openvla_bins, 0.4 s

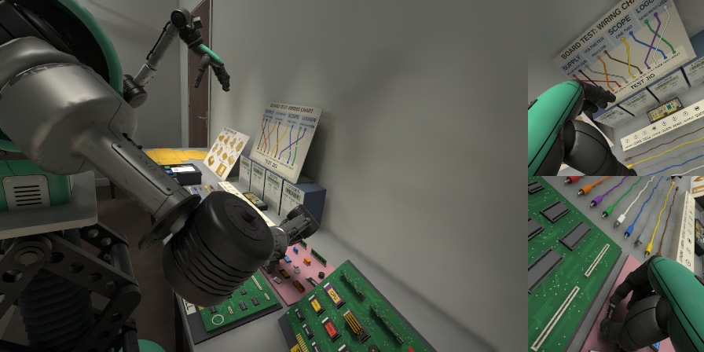R 4 260 696, -9 94 32, -56 -31 77, 10, tips 15 28 124, 15 64 126, 6 43 73, -10 40 65, -21 39 59. L -188 -327 872, -9 95 31, -82 10 -56, 96, tips 15 12 123, 21 -106 124, 4 -106 125, -13 -107 122, -28 -104 102. Base. Camera 478, 9 -95 -31

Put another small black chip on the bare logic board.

128 123 126 128 128 128 18 128 128 128 128 128 128 128 128 128 128 128 128 128 128 128 128 128 128 128 128 128 255 128 128 128 128 128 128 128 128 128 128 128 128 128 128 128 128 128 128
